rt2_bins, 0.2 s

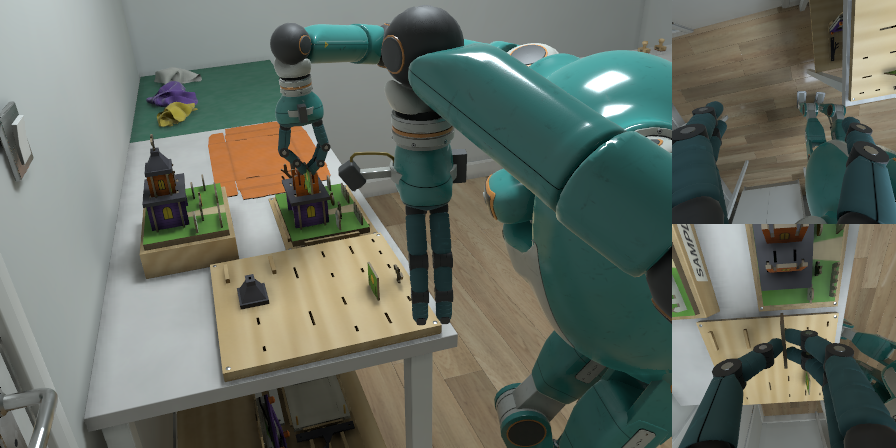R 494 -231 172, -2 1 -100, -97 -24 2, 0, tips 0 -8 145, 12 8 147, -12 8 146. L 329 308 272, 0 0 -100, 0 -100 0, 126, tips 0 75 145, 12 -74 147, -12 -74 147. Base. Camera 392 857 631, 4 -88 -48, -100 -1 -7

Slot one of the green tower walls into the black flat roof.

0 137 98 139 127 129 128 255 128 128 128 128 128 128 128 128 128 128 128 128 128 128 128 0 128 128 128 128 128 128 128 128 128 128 128 128
